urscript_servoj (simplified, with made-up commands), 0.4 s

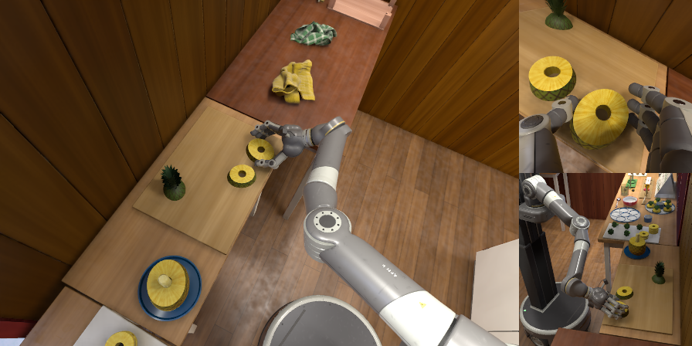R joints 6 113 -87 62 124 113 -70, 761 -304 50, 68 43 -59, 64 -74 21, 86, tips 0 -60 176, 30 47 178, 0 49 178, -30 52 178. Torso joints 937. Camera 458 226 952, 23 -43 -87, -76 -64 12
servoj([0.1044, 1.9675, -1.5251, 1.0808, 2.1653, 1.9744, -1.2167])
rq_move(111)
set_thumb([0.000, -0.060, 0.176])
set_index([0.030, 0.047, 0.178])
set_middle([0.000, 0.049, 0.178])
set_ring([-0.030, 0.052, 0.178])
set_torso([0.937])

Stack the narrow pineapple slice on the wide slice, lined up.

servoj([0.0986, 1.9685, -1.5225, 1.0891, 2.1644, 1.9769, -1.2188])
rq_move(127)
set_thumb([0.000, -0.055, 0.176])
set_index([0.030, 0.040, 0.178])
set_middle([0.000, 0.043, 0.178])
set_ring([-0.030, 0.051, 0.178])
